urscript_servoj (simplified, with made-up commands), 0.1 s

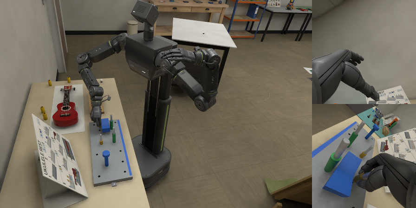R joints 64 29 -95 102 42 -45 36, 463 20 901, 0 0 -100, 62 79 0, 12, tips 13 26 104, 20 50 105, 6 51 105, -9 35 47, -18 35 43. L joints -1 63 74 120 115 -74 19, 312 383 1432, 56 -64 -53, -66 4 -75, 81, tips 13 10 103, 18 -89 104, 3 -90 105, -11 -90 102, -24 -88 86. Torso joints 820. Base. Camera 1039 948 1844, -62 -52 -58, -69 72 9
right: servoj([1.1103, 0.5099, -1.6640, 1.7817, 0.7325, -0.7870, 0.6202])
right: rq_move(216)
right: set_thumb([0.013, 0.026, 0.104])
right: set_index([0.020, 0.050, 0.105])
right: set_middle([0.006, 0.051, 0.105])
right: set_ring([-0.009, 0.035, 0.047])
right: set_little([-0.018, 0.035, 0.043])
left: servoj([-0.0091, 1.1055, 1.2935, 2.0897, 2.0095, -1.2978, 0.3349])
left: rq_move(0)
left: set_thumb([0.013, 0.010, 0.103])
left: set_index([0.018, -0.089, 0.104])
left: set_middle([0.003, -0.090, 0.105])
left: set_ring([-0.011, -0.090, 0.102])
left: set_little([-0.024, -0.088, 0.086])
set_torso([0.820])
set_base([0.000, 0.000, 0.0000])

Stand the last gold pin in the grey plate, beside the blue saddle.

right: servoj([1.1068, 0.5000, -1.6680, 1.7729, 0.7242, -0.7964, 0.6216])
right: rq_move(255)
right: set_thumb([0.014, 0.044, 0.097])
right: set_index([0.018, 0.040, 0.101])
right: set_middle([0.005, 0.041, 0.101])
right: set_ring([-0.008, 0.035, 0.047])
